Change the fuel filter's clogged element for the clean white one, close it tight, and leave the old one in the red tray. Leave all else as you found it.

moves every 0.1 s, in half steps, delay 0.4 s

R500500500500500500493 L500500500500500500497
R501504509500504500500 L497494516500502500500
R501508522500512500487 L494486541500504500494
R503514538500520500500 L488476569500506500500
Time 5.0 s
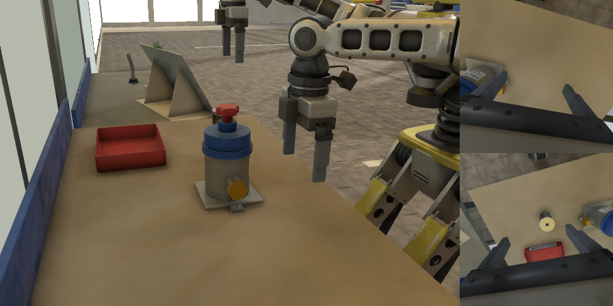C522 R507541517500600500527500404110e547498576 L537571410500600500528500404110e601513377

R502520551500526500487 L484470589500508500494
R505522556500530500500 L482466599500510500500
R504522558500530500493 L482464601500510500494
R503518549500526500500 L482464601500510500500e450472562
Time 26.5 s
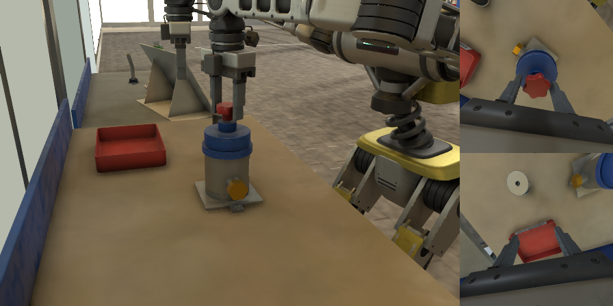C522 R475549498500600500513500401070e509504561 L504558444500600500556500417055e559506398

L500500500500504500500
hold
L500500500
L500500500500492500481
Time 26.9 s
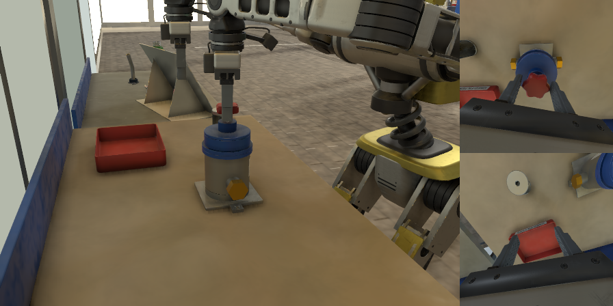C522 R475549497500600500513500401070e509504561 L504558444500600500500500400055e559508398

L500500500500454500500
L500500500500412500500
L500500500500392500500e502484504
L500500500500388500500
L500500500500388500500
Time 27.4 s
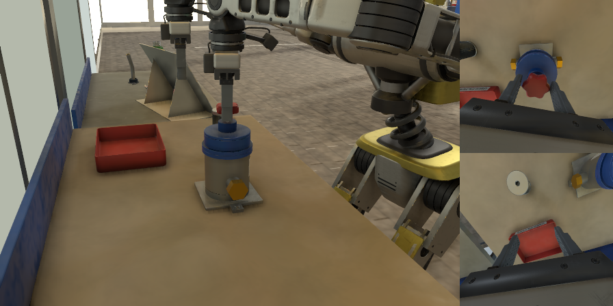C522 R475549497500600500513500401070e509504561 L504558444500600500506500400046e559508398

L500500500500390500500
L500500500500390500500
L499500502500388500500
L499500502500388500500e505480506
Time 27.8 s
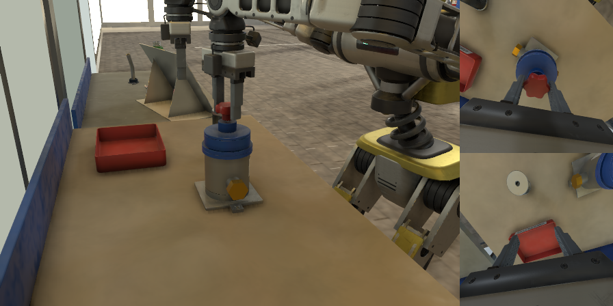C522 R475549498500600500513500401070e509504561 L504558444500600500576500435045e560505398

L499500502500388500500
L499500502500390500500
L499500502500390500500
L499500502500388500500
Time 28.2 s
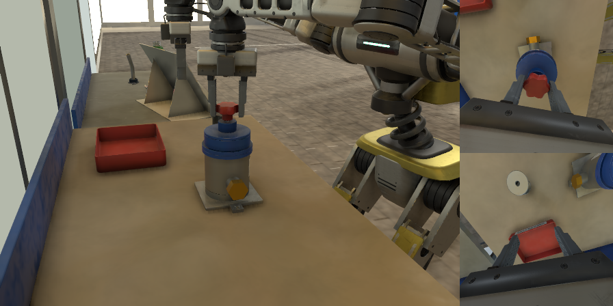C522 R475549497500600500513500401070e509504561 L504558444500600500600500502045e560503399

L499500502500388500500
L497500501502390501500e506478509
L497500501502390501500
L497500501500388500500
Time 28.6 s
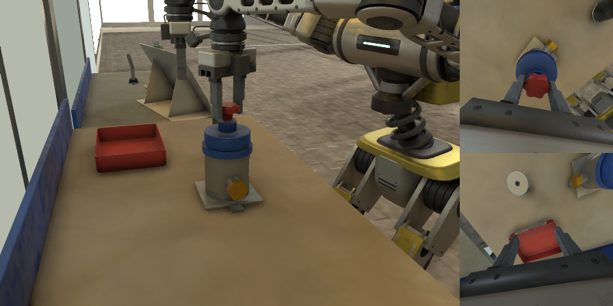C522 R475549497500600500513500401070e509504561 L504558444500600500566500575045e561499400

L497500501500388500500
L497500501502388501500
L498500499502388501500
L498500499500390500500e507474517
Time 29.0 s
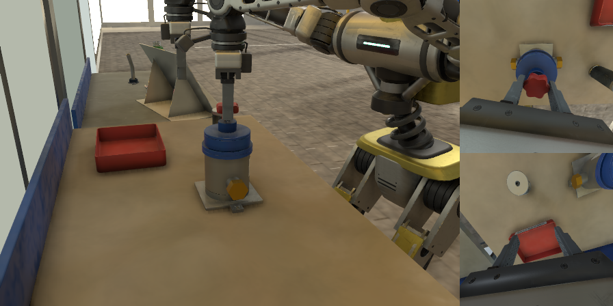C522 R475549498500600500513500401070e509504561 L504558444500600500488500599045e562495402

L498500499500390500500
L498500499500388500500
L498500499500388500500
L498500499500390500500
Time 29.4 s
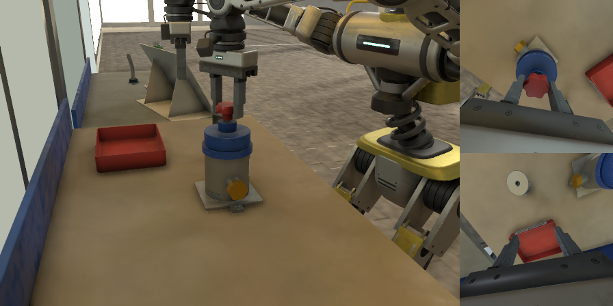C522 R475549498500600500513500401070e509504561 L504558444500600500418500557045e563491404

L500500500500404500511
L500500500500482500500
L500500500500566500500
L501500498500604500500
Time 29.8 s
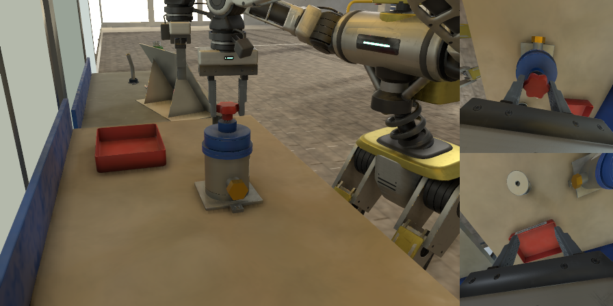C522 R475549498500600500513500401070e509504561 L504558444500600500405500467045e565485410

L501500498500610500500
L500500500500610500500
L500500500500610500500
L500500500502612501500
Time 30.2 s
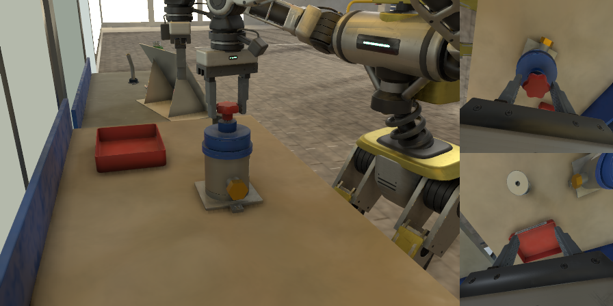C522 R475549498500600500513500401070e509504561 L504558444500600500407500463056e564485409

L500502500502612501500e496516488
L500502500499610502500
L500500500499610502500
L499500502500612500500
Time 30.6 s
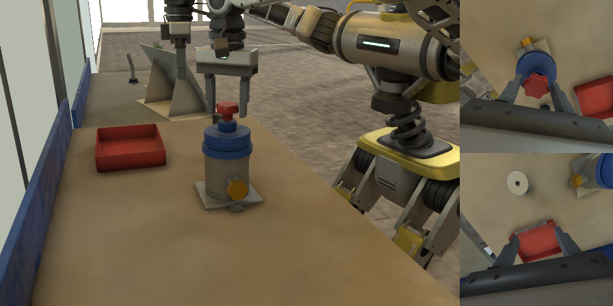C522 R475549497500600500513500401070e509504561 L504558444500600500410500543056e563490405

L500500500500612500500
L500500500500610500500
L500500500500610500500
L500500500500610500500
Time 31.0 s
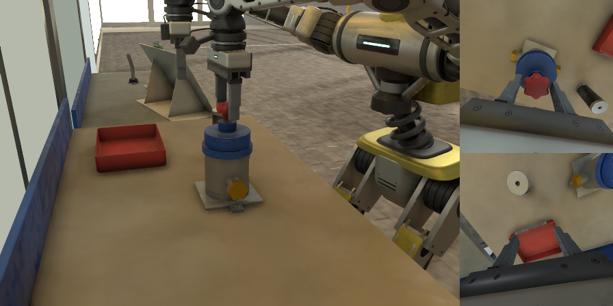C522 R475549498500600500513500401070e509504561 L504558444500600500472500596056e562494402

L500500500500610500500
L500500500500610500500e498510496
L500500500500612500500
L500500500500612500500
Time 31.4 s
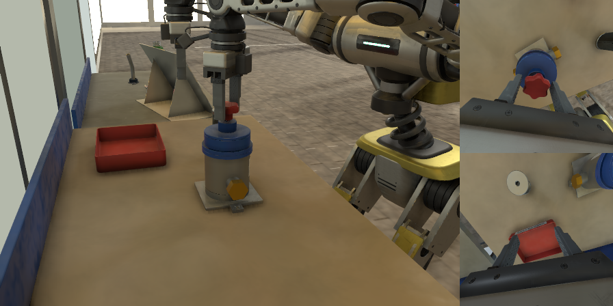C522 R475549497500600500513500401070e509504561 L504558444500600500561500579056e561500400

L500500500500610500500
L500500500500610500500
L500500500500612500500
L500500500500612500500
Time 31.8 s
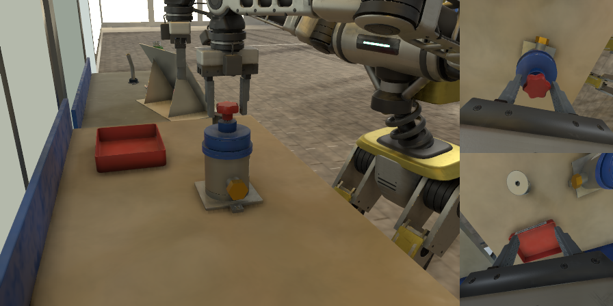C522 R475549497500600500513500401070e509504561 L504558444500600500598500518056e560502399

L500500500502610501500
L500500500500610500500
L500500500500596500460e500502500
L499500502500518500460
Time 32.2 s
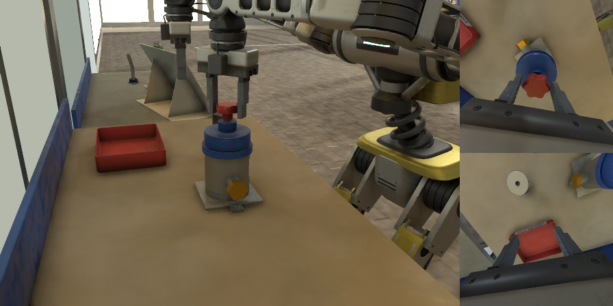C522 R475549497500600500513500401070e509504561 L504558444500600500579500439056e559506398

L500500500500434500460
L500500500500396500490
L500500500500390500490
L500500500500390500490
